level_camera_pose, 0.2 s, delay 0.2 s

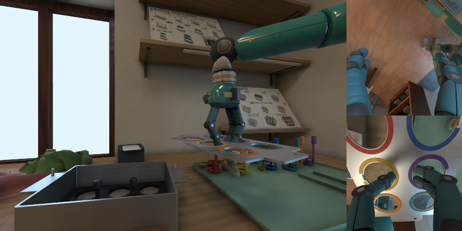R 136 66 384, 1 100 0, 88 -1 47, 30, tips 0 -24 145, 12 23 146, -12 24 146. L -429 -13 -329, 0 100 0, 70 0 72, 126, tips 0 75 145, 12 -74 147, -12 -74 147. Base. Head -46 0. Camera 228, 0 0 100, 100 0 0
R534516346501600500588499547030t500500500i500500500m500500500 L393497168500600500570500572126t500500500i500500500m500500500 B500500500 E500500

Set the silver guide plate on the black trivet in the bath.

R503516340500600500549500587015t500511496i500492498m500491498
